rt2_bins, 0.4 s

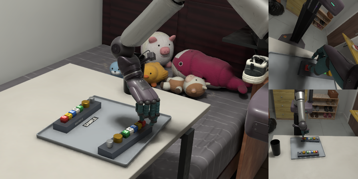R 472 73 61, 0 0 -100, -97 26 0, 16, tips 15 25 124, 15 69 126, 6 44 74, -10 40 66, -22 39 59. Base. Camera -109 1058 675, 49 -77 -41, -83 -56 5

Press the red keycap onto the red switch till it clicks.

0 128 128 127 128 128 128 212 128 128 128 128 128 128 128 128 128 128 128 128 128 128 128 128 128 128
